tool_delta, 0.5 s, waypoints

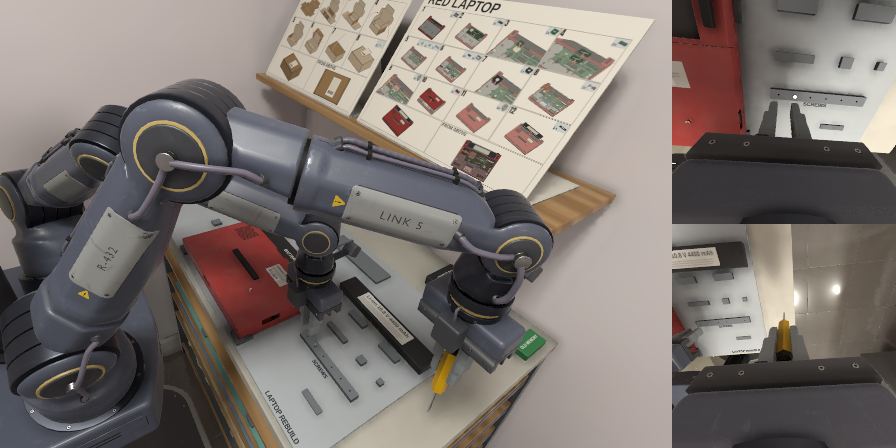R 190 417 302, 0 100 0, 59 0 -81, 16. L 4 553 481, -1 100 1, 59 1 -81, 18. Base. Camera 620, 5 55 83, 100 -10 0

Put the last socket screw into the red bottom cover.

R500500500500500500484 L505518539499500500500 B500500500
